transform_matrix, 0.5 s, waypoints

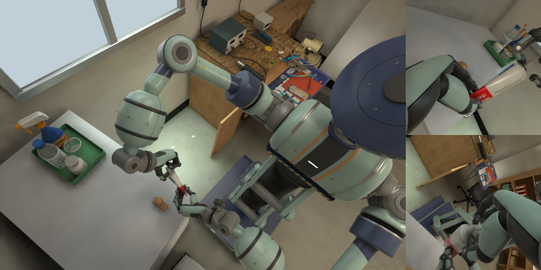R 406 -326 1033, -3 49 -87, -98 -21 -8, 13, tips 19 26 106, 20 63 108, 7 44 65, -10 42 58. L 413 -271 952, -41 -81 -41, -91 36 20, 7, tips 16 -35 125, 21 -57 126, 4 -56 125, -12 -51 121. Camera 557 -120 1785, -39 -27 -88, -68 72 8
right matrix: 0.220 -0.975 -0.030 0.406 -0.847 -0.206 0.490 -0.326 -0.484 -0.083 -0.871 1.033; gripper: 0.013; thumb: 0.019 0.026 0.106; index: 0.020 0.063 0.108; middle: 0.007 0.044 0.065; ring: -0.010 0.042 0.058
left matrix: 0.018 -0.911 -0.412 0.413 -0.457 0.359 -0.814 -0.271 0.889 0.203 -0.410 0.952; gripper: 0.007; thumb: 0.016 -0.035 0.125; index: 0.021 -0.057 0.126; middle: 0.004 -0.056 0.125; ring: -0.012 -0.051 0.121

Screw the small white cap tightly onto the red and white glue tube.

right matrix: 0.297 -0.954 -0.034 0.406 -0.826 -0.274 0.493 -0.326 -0.479 -0.119 -0.869 1.033; thumb: 0.018 0.027 0.106; index: 0.017 0.066 0.108; middle: 0.007 0.044 0.073; ring: -0.010 0.040 0.065
left matrix: 0.019 -0.910 -0.413 0.413 -0.456 0.360 -0.814 -0.271 0.890 0.204 -0.409 0.952; gripper: 0.000; thumb: 0.020 -0.053 0.119; index: 0.020 -0.043 0.120; middle: 0.004 -0.055 0.124; ring: -0.012 -0.048 0.120
